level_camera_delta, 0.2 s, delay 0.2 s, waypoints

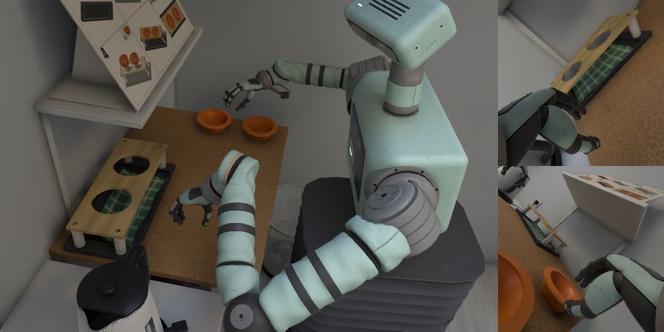R 7 803 1253, -52 81 -26, -72 -59 -37, 32, tips 13 17 104, 18 62 105, 3 62 105. L -73 769 712, 0 100 0, 99 0 -17, 40, tips 12 -13 105, 18 -66 106, 3 -66 106. Base. Camera 1692, 5 64 76, 100 -7 0

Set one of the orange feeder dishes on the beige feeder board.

R491515496500499500501t500499500i500500500m500500501 L500500499499499500501t500501500i500500500m500500500 B500500500
